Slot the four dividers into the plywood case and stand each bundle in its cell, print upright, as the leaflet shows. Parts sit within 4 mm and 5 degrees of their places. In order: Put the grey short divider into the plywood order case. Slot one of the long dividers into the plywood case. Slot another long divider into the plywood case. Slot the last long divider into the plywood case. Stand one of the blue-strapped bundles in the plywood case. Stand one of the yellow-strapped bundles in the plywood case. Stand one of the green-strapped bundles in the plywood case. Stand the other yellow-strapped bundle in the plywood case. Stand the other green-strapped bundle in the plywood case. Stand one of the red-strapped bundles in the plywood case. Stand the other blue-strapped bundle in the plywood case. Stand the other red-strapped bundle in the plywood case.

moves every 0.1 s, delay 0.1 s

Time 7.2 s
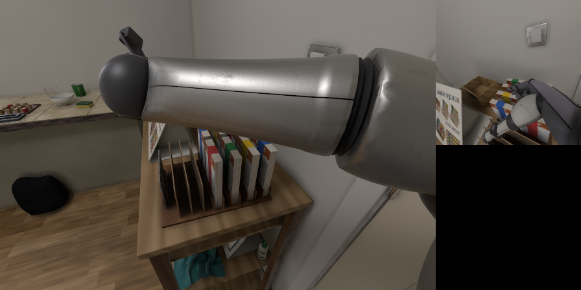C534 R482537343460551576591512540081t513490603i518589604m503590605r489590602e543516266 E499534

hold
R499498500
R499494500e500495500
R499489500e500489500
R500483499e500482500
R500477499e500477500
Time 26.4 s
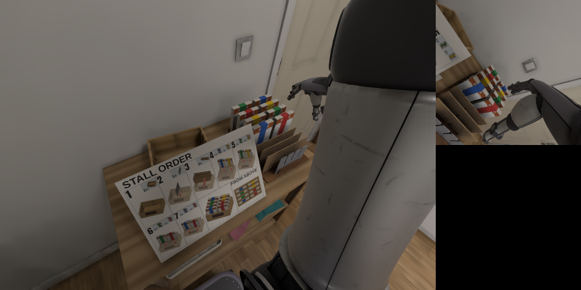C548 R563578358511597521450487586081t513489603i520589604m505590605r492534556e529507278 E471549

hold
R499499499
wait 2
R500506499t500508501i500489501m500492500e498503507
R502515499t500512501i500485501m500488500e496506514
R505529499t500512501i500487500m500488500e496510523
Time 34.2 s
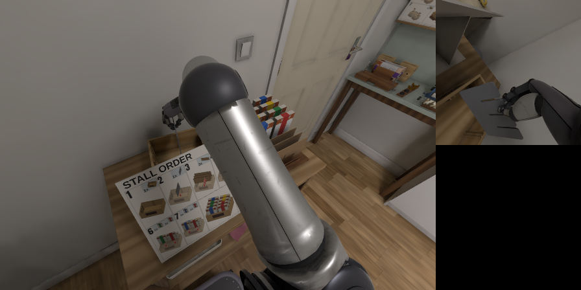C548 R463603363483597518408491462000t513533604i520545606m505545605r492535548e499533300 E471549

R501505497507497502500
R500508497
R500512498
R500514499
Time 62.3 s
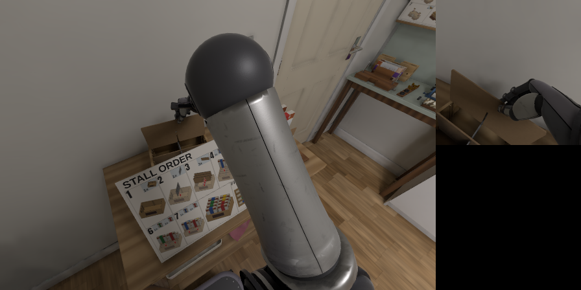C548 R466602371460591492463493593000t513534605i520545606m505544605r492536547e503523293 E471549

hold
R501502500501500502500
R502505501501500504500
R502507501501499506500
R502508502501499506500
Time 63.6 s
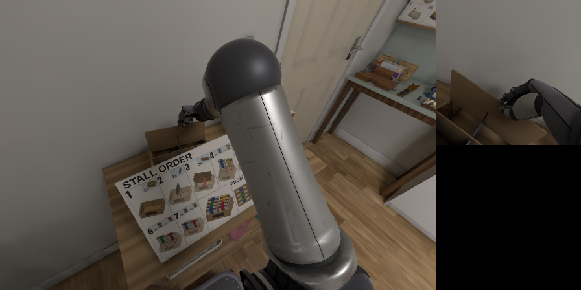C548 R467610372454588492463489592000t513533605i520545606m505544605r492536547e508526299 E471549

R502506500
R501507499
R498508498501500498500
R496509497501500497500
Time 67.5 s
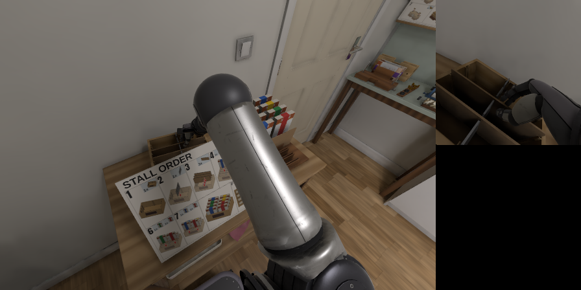C548 R466633371466592480462506592014t513526604i520553606m505553606r492534554e502540307 E471549

R500490499
R500482498
R504473498501500501500
R510469498502499501500
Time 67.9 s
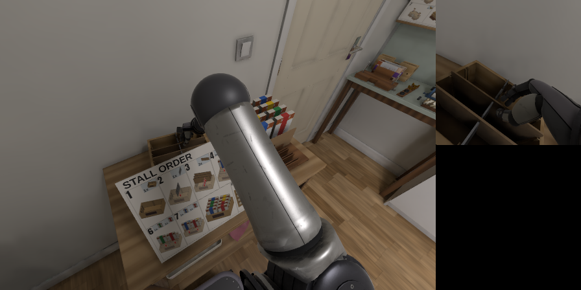C548 R466631371465592480462506592014t513526604i520553606m505553606r492534555e501539306 E471549

R522463500505498503500
R534459500508496504500e527471490
R546456501509496505500
R554458501509496504500
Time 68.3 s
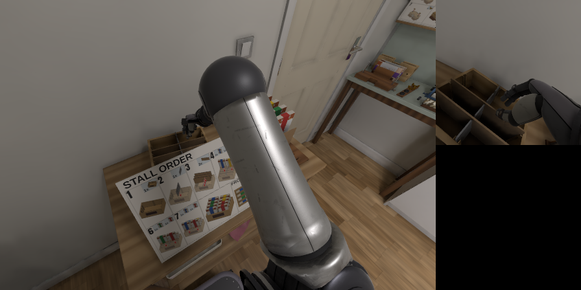C548 R472619372463592483461501592014t513526604i520553606m505553606r492534555e507531303 E471549

R559463502508496504500
R563469503507496504500e541483496
R566476504507496503500e541490499
R568482505506497503500e540495501
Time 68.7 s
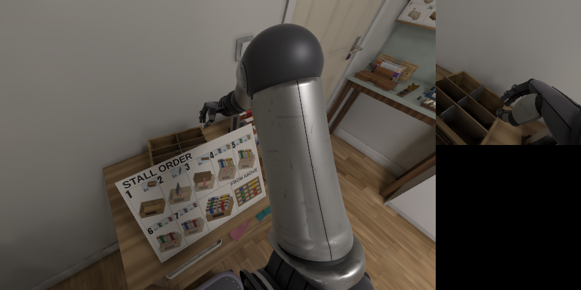C548 R490606373459591491457489589014t513526604i520553606m505553606r492534555e520522301 E471549

R569488505506497503500e541500504
R569493506505498502500
R569499506505498502500
R570504506504498502500
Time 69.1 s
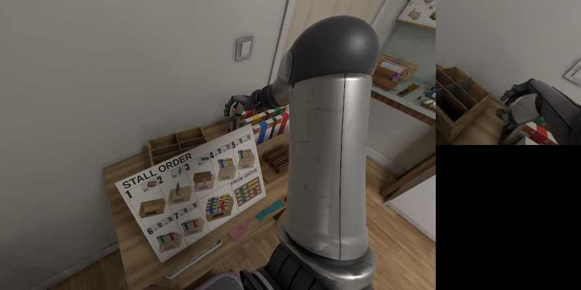C548 R513602376456590496454482587014t513526604i520553606m505553606r492534555e534522302 E471549

R570508507504498502500
R569512507503498501500e539526513
R568515507503499501500e536531514
R566518507
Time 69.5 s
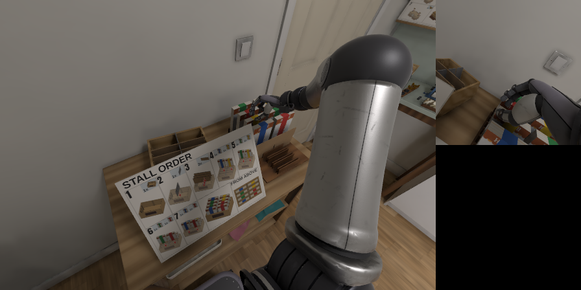C548 R537604378454589499452476585014t513526604i520553606m505553606r492534555e548528305 E471549

R563520507
R559520506501500500500
R547518505
R534513503
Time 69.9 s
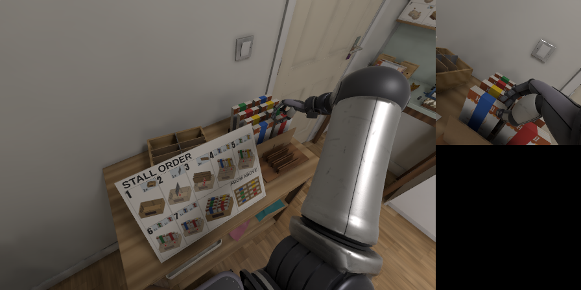C548 R559610381453588500452475584014t513526604i520553606m505553606r492534555e559540309 E471549

R519507501
hold
hold
hold
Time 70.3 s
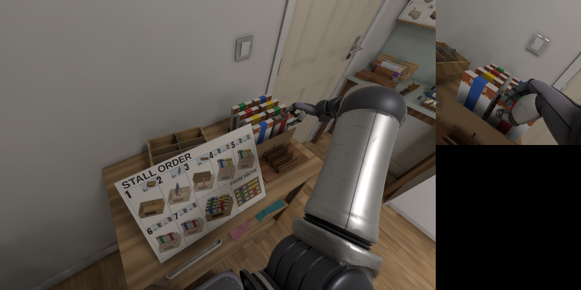C548 R568614382453588500452474584014t513526604i520553606m505553606r492534555e565547310 E471549

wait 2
R498499500
hold
R498499500
hold
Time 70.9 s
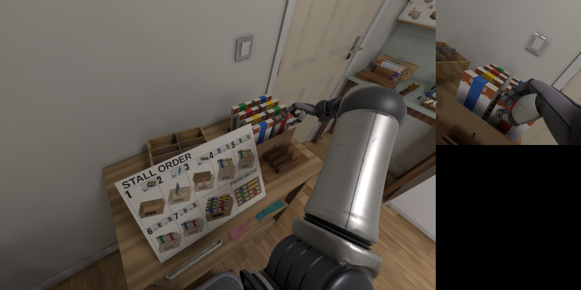C548 R568614382453588500452474584014t513526604i520553606m505553606r492534555e565547310 E471549

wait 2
R499507499
R499516498
R499528497
R500534497e504522507
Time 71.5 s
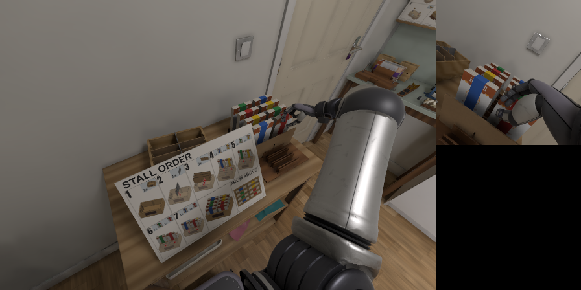C548 R568616383453588500452474584014t513526604i520553606m505553606r492534555e565548311 E471549

R499534497
R499530498501499500500t500503501i500495500m500495500
R499525498t500504501i500494500m500494500
R500520498t500505500i500494500m500494500
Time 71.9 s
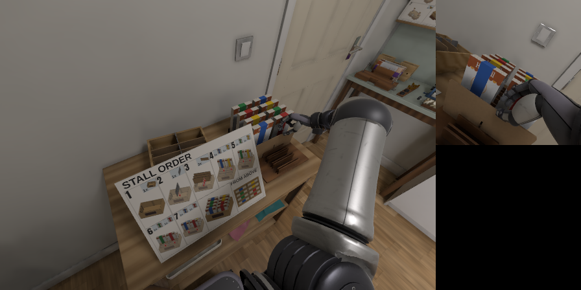C548 R567627382453588500452474584013t513526605i520552606m505552606r492534555e566555313 E471549

R500513498t500507499i500493499m500494499
Rt500507499m500494499
R499501499t500503500i499497500m500498500
Rt500504498i498497499m500499499
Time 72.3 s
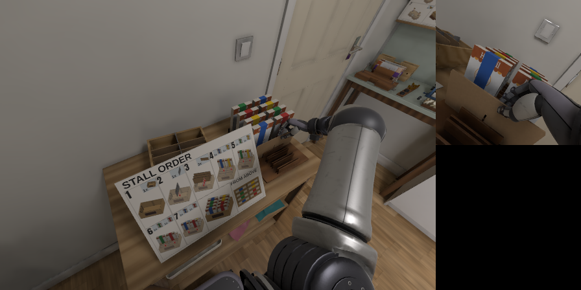C548 R567633382453588501451474583000t513532605i521545606m505544605r492534555e567559313 E471549

Rt500509497i498495498m500497498r500500498
hold
R499495499i499494498m500496498r500500497
R499487499
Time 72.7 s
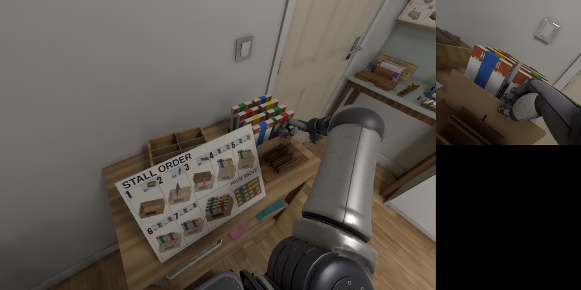C548 R568633382453588501451474583000t513533604i520545606m506544605r492534553e567559313 E471549

R498473500498500498500r500500498
R498457500494500496500
R498443500493500495500m499496498r500500498e481465498
R498435500494500496500
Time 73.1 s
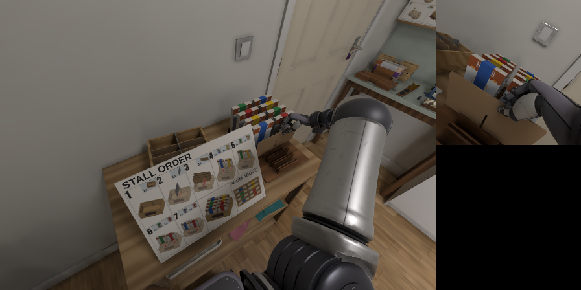C548 R567624382455590497451478584000t513533605i520544606m506544605r492534551e566554312 E471549

R497432500t501509497r500500498
R496431499
R490433499
R480436499500501500500r500501499e480467488
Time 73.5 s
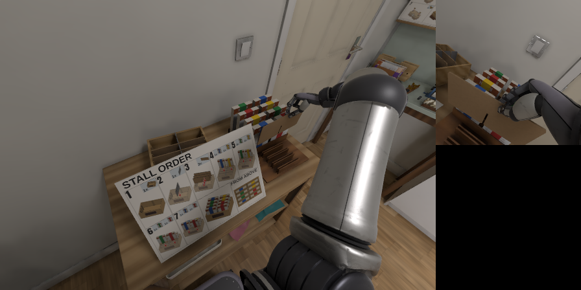C548 R567601382458591494450483585000t513533605i520544606m505544605r492534549e560541310 E471549

R467443499500502500500e472466488
R454452499500503500500
R444464499500503500500r500501499
R438476499500503500500
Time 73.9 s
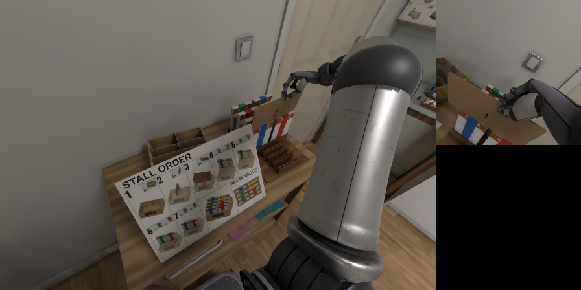C548 R556583382458591495452483586000t513533605i520544606m505544605r492535548e552530305 E471549

R434486499500503500500
R432494499500503501500e458483489
R431500499500503500500
R431504499500503500500
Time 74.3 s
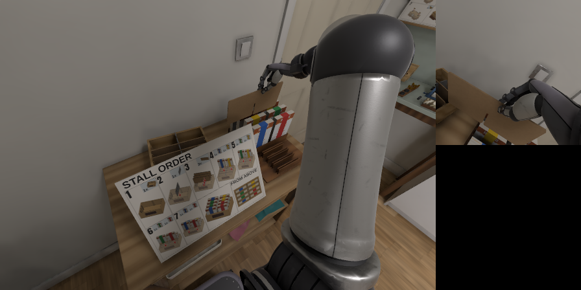C548 R534578382457590497456482588000t513533605i520544606m505544605r492535547e539521300 E471549

R432508499500503500500
R433511498
R434514498500503500500e464501494
R434517498e463504495
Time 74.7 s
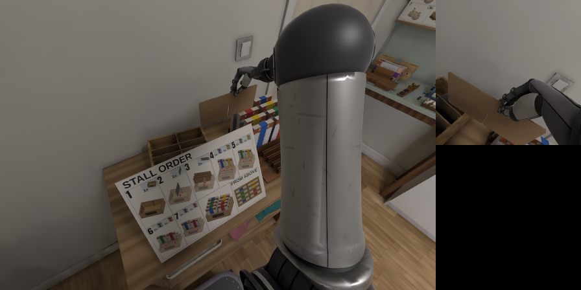C548 R512581382457590498458483589000t513533605i520544606m505544605r492535547e526518297 E471549

R434519498500503500500e464507496
R434522497e467509497
R436523497500503500500e468511498
R437525496e468513499
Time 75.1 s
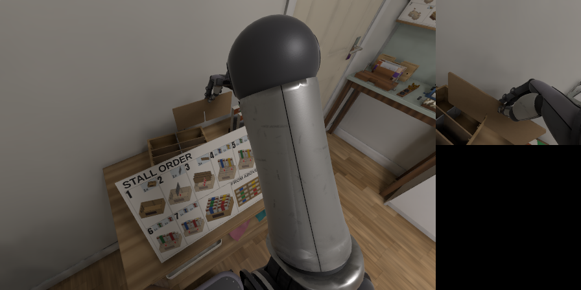C548 R490588381458591499461483591000t513533605i520544606m505544605r492535547e514520296 E471549

R439526495500503500500
R443527495
R452525495
R464520496
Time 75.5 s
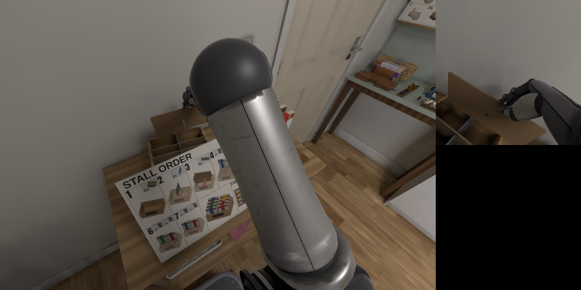C548 R470597380458591500464483592000t513533605i520544606m505544605r492535547e504525296 E471549

R477513496
R488506497
hold
hold
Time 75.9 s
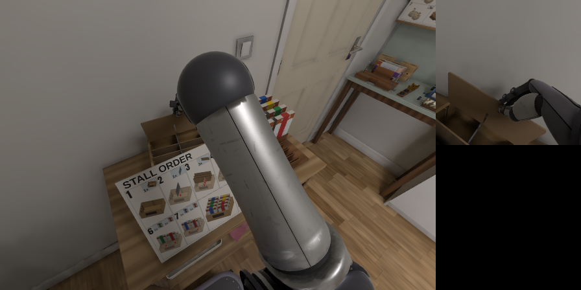C548 R462602379458591500464483592000t513533605i520544606m505544605r492535547e500528296 E471549

R500499499
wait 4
R501499498
hold
hold
hold
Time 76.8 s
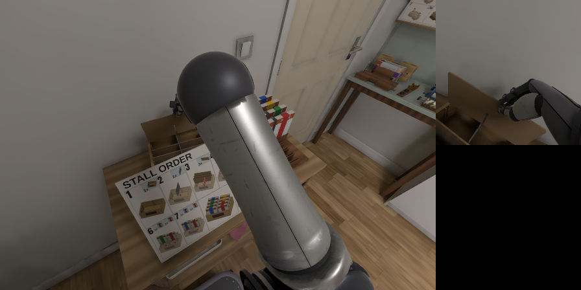C548 R462602379458591500464483592000t513533605i520544606m505544605r492535547e500528296 E471549

hold
R500500500498501501500
R500501501497502502500
R501503502494502502500
R502504502493502503500
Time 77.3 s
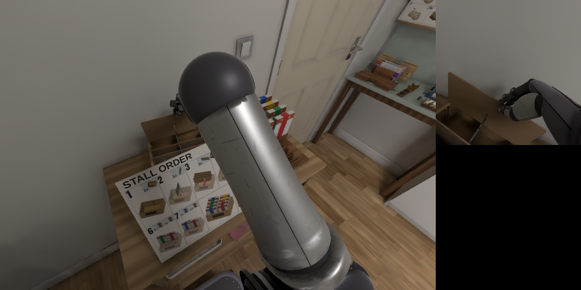C548 R462602380456590498465485592000t513533605i520544606m505544605r492535547e500529297 E471549

R502504502494502503500
R501504501495502502500
R500507500497502501500t502509497r500501499
R499511499
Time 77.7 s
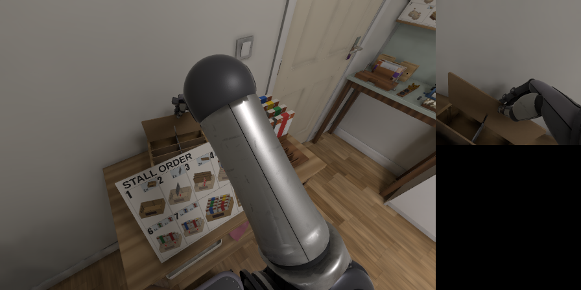C548 R463604380454588493468491594000t513533605i520544606m505544605r492536547e501530299 E471549

R499513499
R500512499
R500510499e498506504
R500508498e498505503
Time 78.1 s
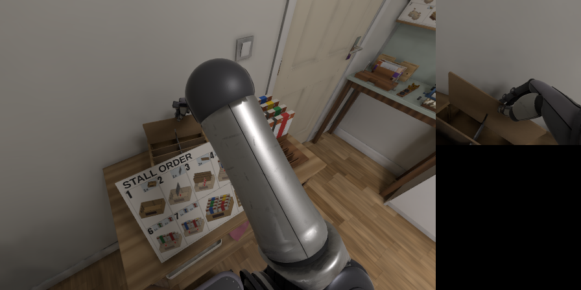C548 R463608380454588493468491594000t513533605i520544606m505544605r492536547e501532301 E471549

R501506499e498504503
R502505499e500504504
R503506500
R502508499
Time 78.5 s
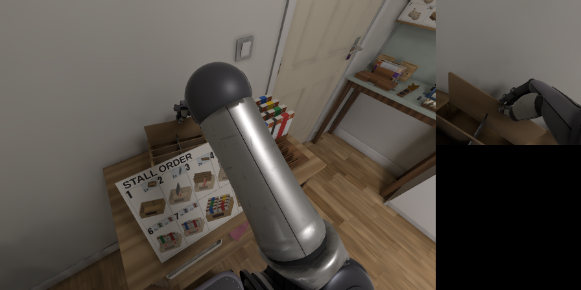C548 R463611381454588493468491594000t513533605i520544606m505544605r492536547e501533302 E471549

R499509498501500499500
R496509497501500498500
R496506498
R497503498
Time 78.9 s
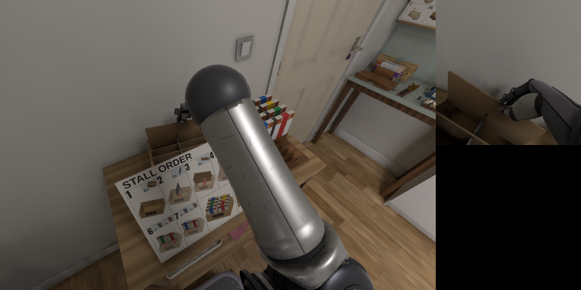C548 R463614380455589493468491594000t513533605i520544606m505544605r492536546e500535302 E471549

R499501499500500499500
hold
R500499498
hold
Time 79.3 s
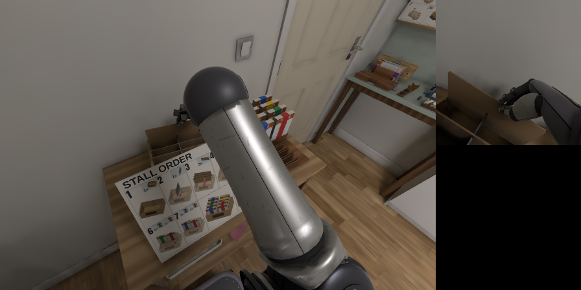C548 R463615380456589493468491594000t513533605i520544606m505544605r492536546e500535303 E471549

hold
R498503498501499498500
R496508497502499497500
R496514497
R497518498501500498500
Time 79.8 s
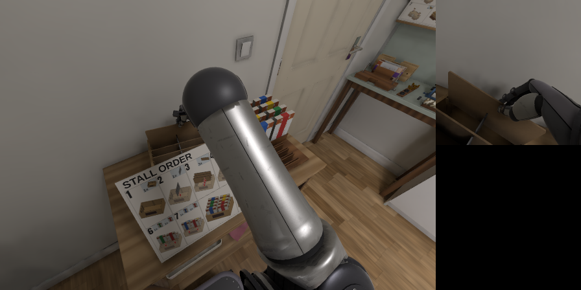C548 R462616380457590494468491594000t513533605i520544606m505544605r492536546e499536302 E471549

R499523498
R500527499
R500529499
R500527499
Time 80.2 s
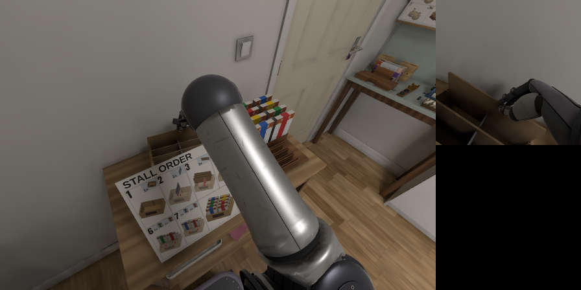C548 R462623380459591494467491594000t513533605i520544606m505544605r492536546e498540304 E471549

R500521499
R500515499
hold
hold
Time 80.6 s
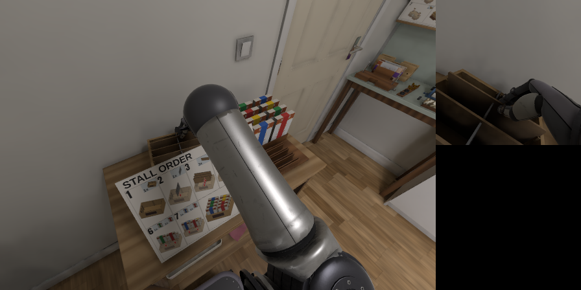C548 R462632380459591494467491594000t513533605i520544606m505544605r492536546e498545307 E471549

hold
R500499498
hold
hold
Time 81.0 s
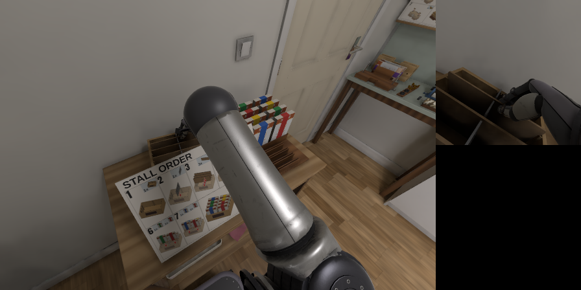C548 R462633380459591494467491594000t513533605i520544606m505544605r492536546e498545307 E471549

Rt501505498i499498499m500498499
Rt500499500i500499500m500499500
Rt500498500i500501500m500501500
Rt500497500i500503500m500503500
Rt500497500i500504500m500504500
Rt500495500i500508500m500507500r500499502
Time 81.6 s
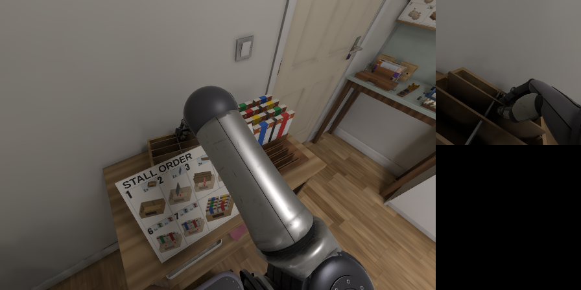C548 R462633380459591494467491594004t513530605i520546606m505546605r492536546e498545307 E471549

Rr500499504
Rt500498500i500504500r500499505
Rr500499505
Rr500499504
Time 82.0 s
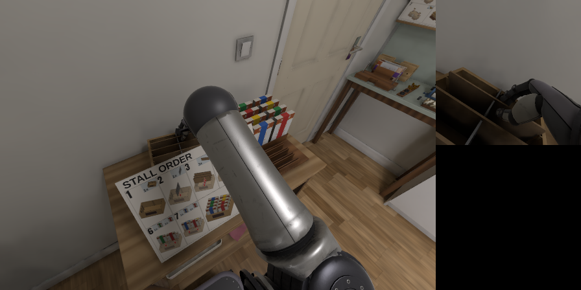C548 R462633380459591494467491594014t513526605i520553606m505553605r492535551e498545307 E471549

R500495499r500499503
R500487499r500499502
R500474498e500484491
R500460497r500500501e501476486
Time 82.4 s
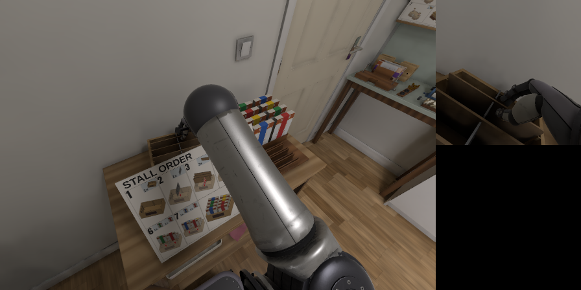C548 R462631380459591494467491594014t513526605i520553606m505553605r492534555e498544307 E471549

R501449496e502470481
R502440495e504467478
R503438495e503468476
R502440495e501472476
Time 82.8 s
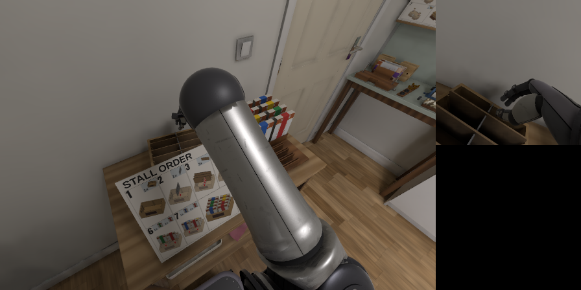C548 R463614379459591494467491594014t513526605i520553606m505553605r492534555e498535302 E471549

R502449495e500478479
R501461496e499485484
R501474497
hold
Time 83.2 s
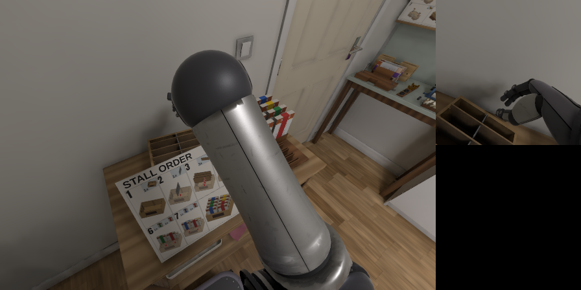C548 R463598378459591494467491594014t513526605i520553606m505553605r492534555e499527294 E471549

hold
hold
hold
B500496500
B501486500
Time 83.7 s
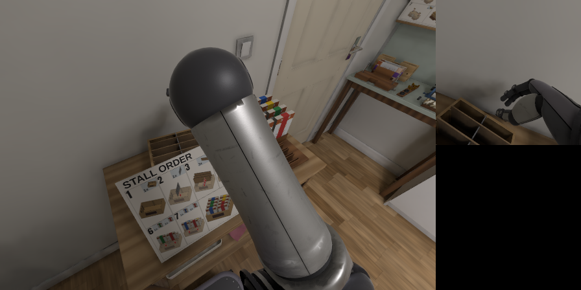C548 R463596378459591494467491594014t513526605i520553606m505553605r492534555e499526293 E471549

B501472500
B502458500
B503447500
B503440500
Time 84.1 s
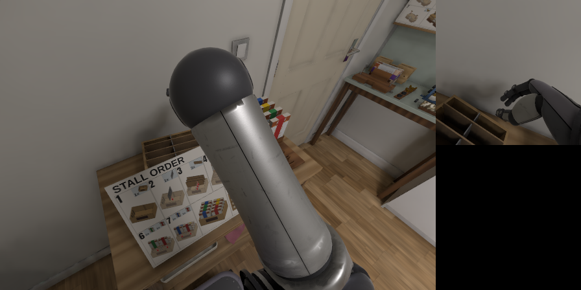C548 R464596378459591495467491594014t513526605i520553606m505553605r492534555e500526294 E471549

B503437500
B503438500
R499498498 B503444500
B502454500
